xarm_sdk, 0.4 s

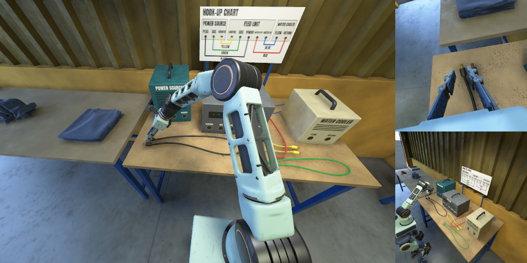R 479 469 95, -9 61 -79, 99 13 -1, 35. Base. Camera 0 143 663, 69 7 -72, 10 -100 0
arm.set_servo_cartesian([478.8, 468.7, 95.3, -179.3, -37.7, 97.1])
arm.set_gripper_position(213)
base.move(0.0, 0.0, 0.0)

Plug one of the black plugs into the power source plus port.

arm.set_servo_cartesian([480.5, 482.9, 69.8, -180.0, -39.7, 97.6])
base.move(0.0, -0.1, 0.0)
